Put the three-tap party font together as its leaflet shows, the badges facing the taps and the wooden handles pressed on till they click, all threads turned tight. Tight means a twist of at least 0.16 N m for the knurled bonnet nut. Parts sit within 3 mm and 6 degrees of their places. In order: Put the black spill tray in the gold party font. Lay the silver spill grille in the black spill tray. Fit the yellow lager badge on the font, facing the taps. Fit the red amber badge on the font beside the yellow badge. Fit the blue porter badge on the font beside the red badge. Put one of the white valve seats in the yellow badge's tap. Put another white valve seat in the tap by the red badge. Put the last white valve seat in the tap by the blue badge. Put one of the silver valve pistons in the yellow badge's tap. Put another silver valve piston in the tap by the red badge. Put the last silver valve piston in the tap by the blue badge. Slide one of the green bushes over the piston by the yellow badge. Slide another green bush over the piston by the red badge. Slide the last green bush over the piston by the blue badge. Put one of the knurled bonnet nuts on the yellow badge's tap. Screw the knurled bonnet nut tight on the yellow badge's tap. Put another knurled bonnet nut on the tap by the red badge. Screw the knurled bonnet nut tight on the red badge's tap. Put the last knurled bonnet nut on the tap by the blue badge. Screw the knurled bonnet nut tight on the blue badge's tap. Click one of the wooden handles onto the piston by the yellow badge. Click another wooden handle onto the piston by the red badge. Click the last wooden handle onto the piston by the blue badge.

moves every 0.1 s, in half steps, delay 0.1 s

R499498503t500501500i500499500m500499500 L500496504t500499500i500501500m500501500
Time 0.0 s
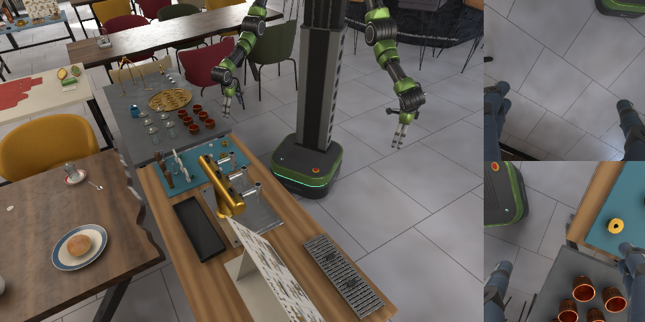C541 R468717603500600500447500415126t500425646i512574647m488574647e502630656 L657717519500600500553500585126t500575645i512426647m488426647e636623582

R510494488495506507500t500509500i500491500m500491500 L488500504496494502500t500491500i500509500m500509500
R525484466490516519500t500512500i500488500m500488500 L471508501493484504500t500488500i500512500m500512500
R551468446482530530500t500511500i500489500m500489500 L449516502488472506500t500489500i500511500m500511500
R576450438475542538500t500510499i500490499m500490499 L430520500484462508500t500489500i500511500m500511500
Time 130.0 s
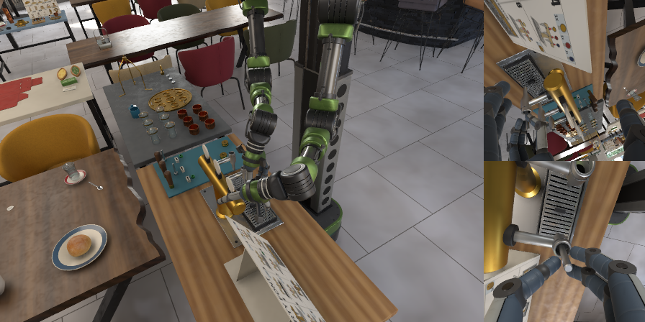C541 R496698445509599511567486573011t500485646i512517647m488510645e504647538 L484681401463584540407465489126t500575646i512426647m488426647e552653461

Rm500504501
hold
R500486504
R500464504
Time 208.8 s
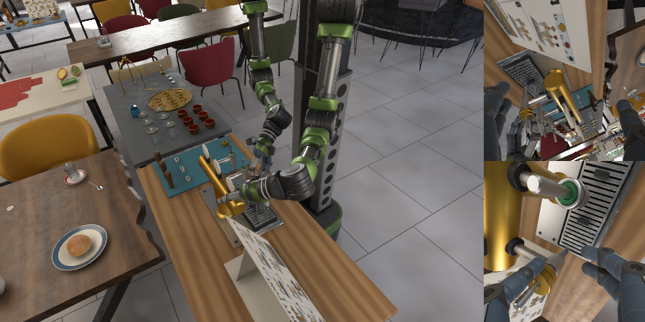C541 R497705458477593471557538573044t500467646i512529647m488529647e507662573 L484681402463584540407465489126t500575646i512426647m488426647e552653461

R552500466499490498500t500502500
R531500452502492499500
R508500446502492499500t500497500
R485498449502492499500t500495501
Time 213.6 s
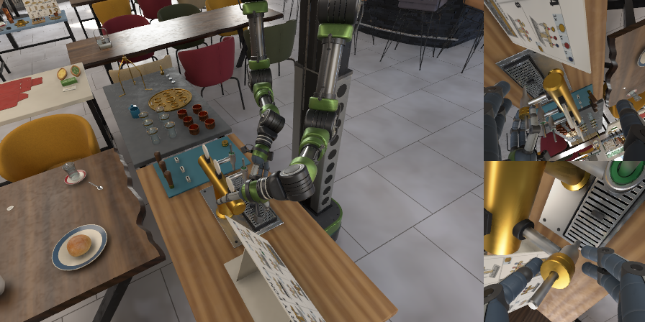C541 R494706449483593467543537582047t500465646i512529647m488529647e505661569 L484681402463584540407465489126t500575646i512426647m488426647e552653461

R517498550
R534500543t500506499
R550500526t500507499
R561500504
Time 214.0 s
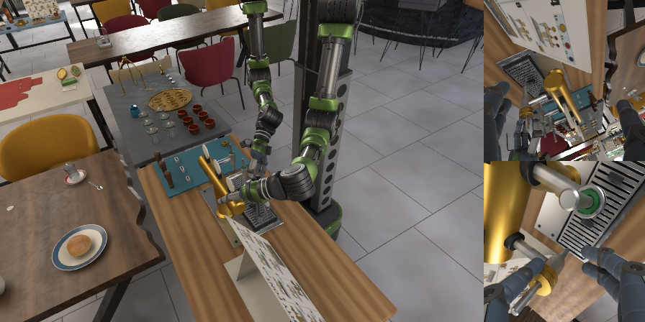C541 R494707457483593467543537582045t500467646i512529647m488529647e505663577 L484681401463584540407465489126t500575646i512426647m488426647e552653461

R561500479t500504499
R547500460
R523500449t500498500
R502498447t500496501 L498500501
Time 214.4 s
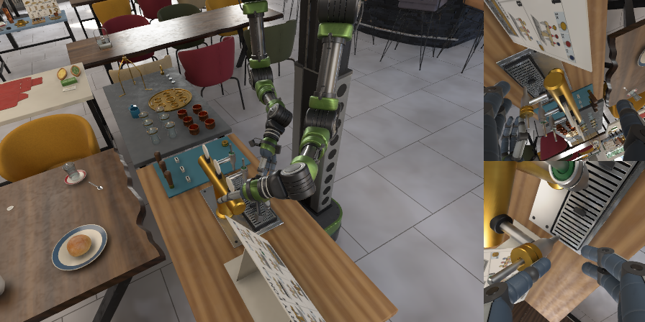C541 R503707456483593467543538582036t500475644i512529647m488529647e507662575 L484681402463584540407465489126t500575646i512426647m488426647e552653461

R478498453t500494502
R459498465t500492502
R461498473t500492502
R471498479t500493501
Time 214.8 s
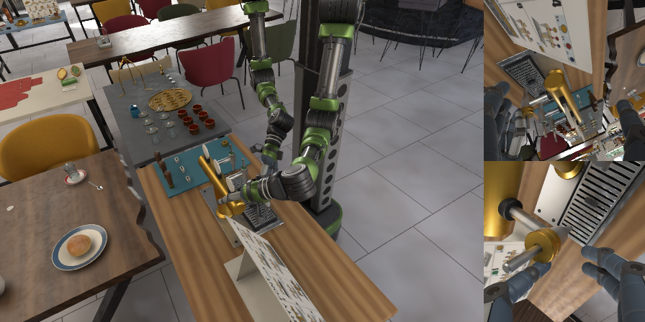C541 R504707449483593467542537583036t500475645i512529647m488529647e507661567 L484681401463584540407465489126t500575646i512426647m488426647e552653461

R484496486507498496500
R489492492518492491500t500501500
R490490498528488488500
R489488501533486485500
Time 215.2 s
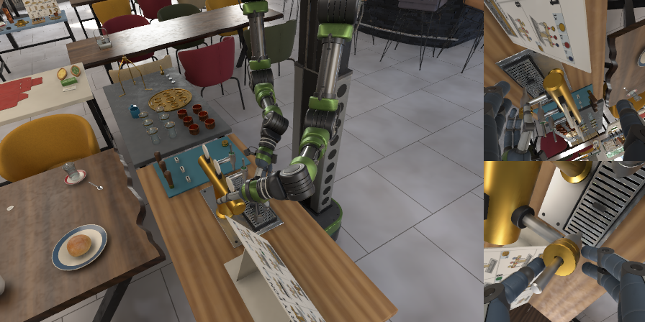C541 R498707445485594470542533585044t500467646i512529647m488529647e507659563 L484681402463584540407465489126t500575646i512426647m488426647e552653461

R489488501533484485500t500502500
R488488502533484485500
R488488504534484487500
R489488506532486488500
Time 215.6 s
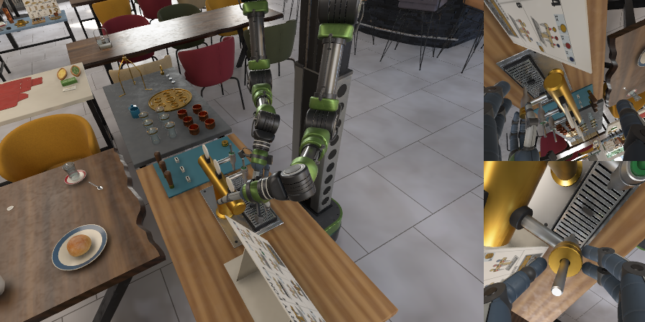C541 R497705445495599488536513592042t500470646i512529647m488529647e504656555 L484681401463584540407465489126t500575646i512426647m488426647e552653461

R494490505523488492500
R497492504513494495500
hold
hold
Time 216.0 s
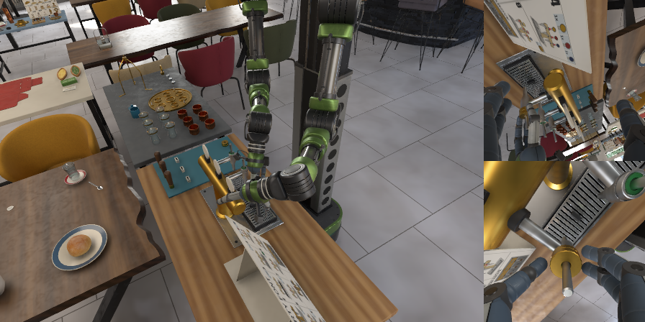C541 R495704446501600503530497595042t500470646i512529647m488529647e503653548 L484681401463584540407465489126t500575646i512426647m488426647e552653461

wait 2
R499500503
hold
R499502503
R500500504
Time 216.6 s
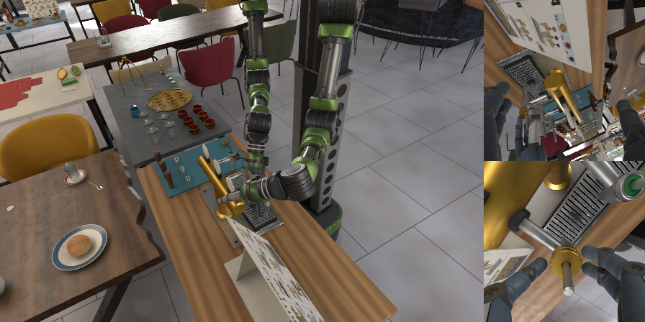C541 R495704446501600504530496595042t500470646i512529647m488529647e503652547 L484681401463584540407465489126t500575646i512426647m488426647e552653461

hold
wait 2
Rt500504500i500497500m500497500
Rt500506500i500494500m500495500
Rt500506500m500495500
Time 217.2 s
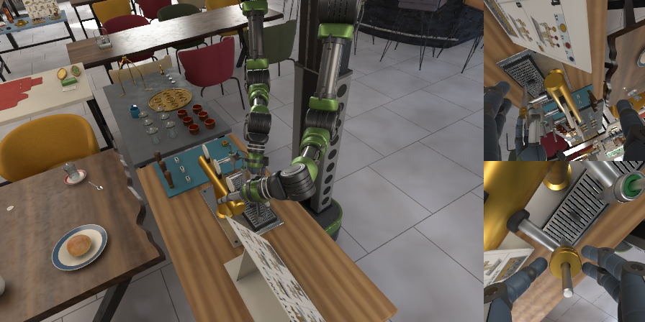C541 R495704446501600504530496595040t500471646i512529647m488528647e503653547 L484681401463584540407465489126t500575646i512426647m488426647e552653461

Rt500506500i500494500m500495500
Rt500501499i500494500m500495500
Rt500505498i500497499m500498499
Rt500513495i500491497m500492497
Rt500521492i500486495m500487495
Rt500523491i500484494m500484495
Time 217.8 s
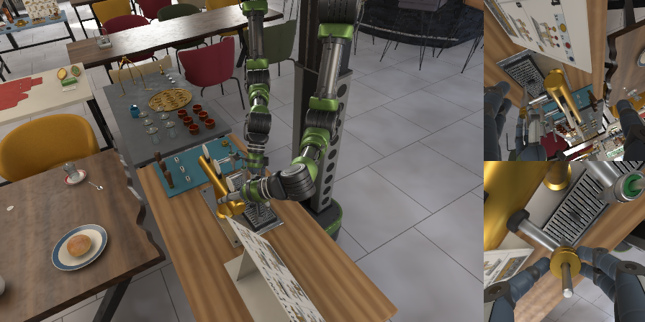C541 R495704446501600504530496595029t500476645i512522647m488523646e503653547 L484681401463584540407465489126t500575646i512426647m488426647e552653461

R499498503498512501500
R500496504498526501500
R500496504500536500500
R501498502500542500500
R503498501500544500500
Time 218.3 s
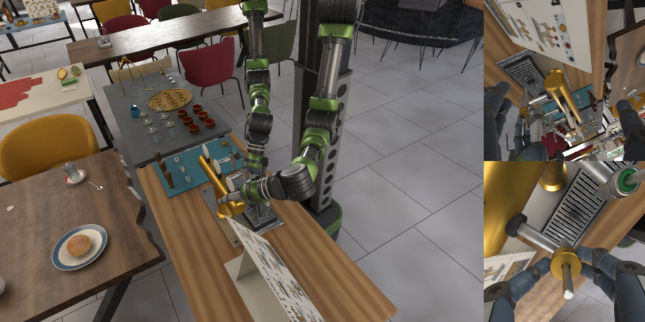C541 R495704446501600503540497592028t500477645i512522646m488523646e503652547 L484681402463584540407465489126t500575646i512426647m488426647e552653462

R503498501498544501500m500482494
R504498503498544501500
R503496501500546500500
R503496501500546500500
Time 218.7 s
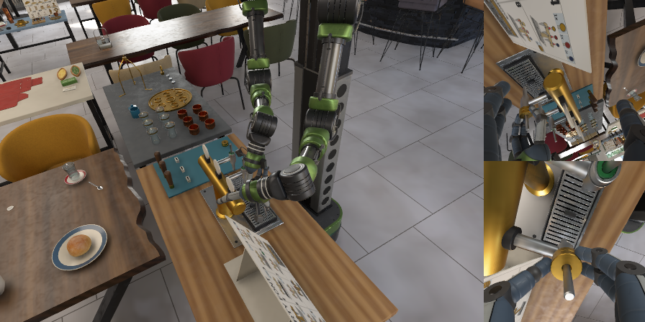C541 R494704446502600503561497579027t500478644i512521646m488524646e504651545 L484681402463584540407465489126t500575646i512426647m488426647e552653461

R503496501500546500500
R504496500498546501500
R506496499498544501500t500519493i500489496m500480493
R507496496498534501500
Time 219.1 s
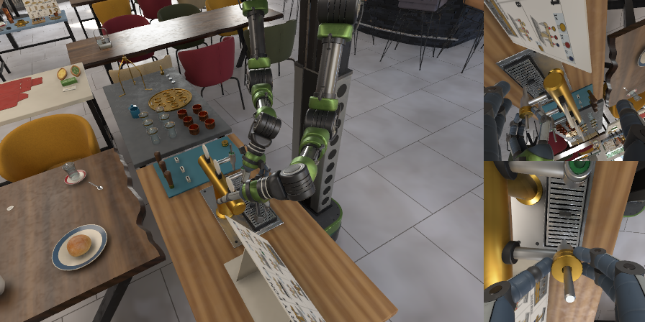C541 R494704447502600503579496561026t500479644i512519645m488525647e505650543 L484681402463584540407465489126t500575646i512426647m488426647e552653461

hold
Ri500492498m500479493
hold
R506496495499504498500
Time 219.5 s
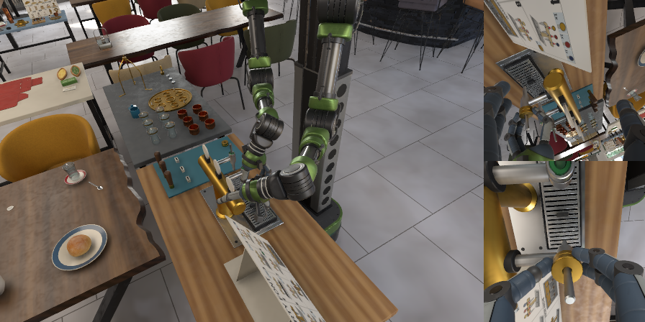C541 R494704447502600502587497550025t500479644i512517645m488525647e506649541 L484681402463584540407465489126t500575646i512426647m488426647e552653461

hold
hold
R503498501500500500500
hold
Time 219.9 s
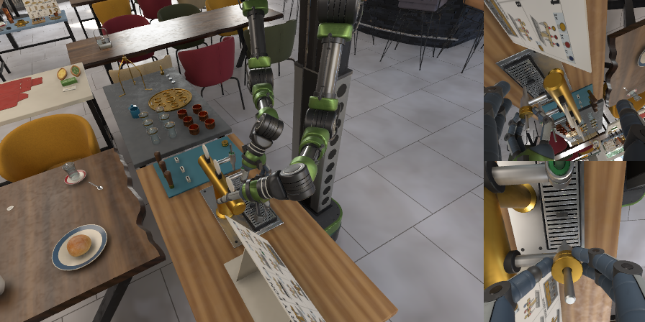C541 R494704447503600503587496550025t500479644i512517645m488525647e506649541 L484681402463584540407465489126t500575646i512426647m488426647e552653461

hold
hold
R501498502500500500500
hold
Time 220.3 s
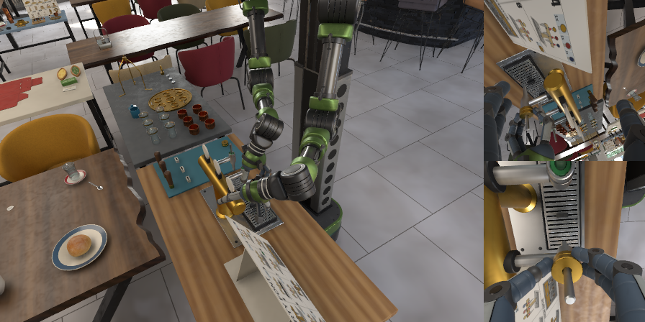C541 R494704447502600503586497550025t500479644i512517645m488525647e506649541 L484681401463584540407465489126t500575646i512426647m488426647e552653461

hold
Rm500478492
R501498502500500500500
hold
hold
